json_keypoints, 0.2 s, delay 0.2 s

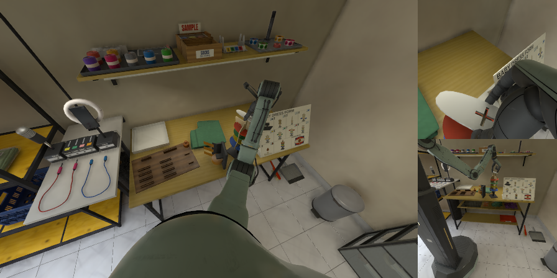R 680 -362 1160, 20 31 -93, 50 -85 -18, 29, tips 19 23 149, 20 89 150, 8 54 76, -14 51 68. Base. Head -11 48. Camera 108 -15 1663, 66 -13 -74, -19 -98 0
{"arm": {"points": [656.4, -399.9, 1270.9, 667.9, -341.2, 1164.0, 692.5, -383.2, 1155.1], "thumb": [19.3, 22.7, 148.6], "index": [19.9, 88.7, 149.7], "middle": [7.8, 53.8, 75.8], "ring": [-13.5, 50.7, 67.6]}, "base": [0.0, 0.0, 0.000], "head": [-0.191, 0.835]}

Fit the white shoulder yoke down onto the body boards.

{"arm": {"points": [655.7, -399.9, 1265.8, 671.0, -347.6, 1157.5, 688.1, -376.9, 1151.3], "thumb": [22.3, 56.7, 139.4], "index": [24.9, 54.3, 139.7], "middle": [7.8, 53.8, 75.7], "ring": [-13.5, 50.8, 67.6]}}
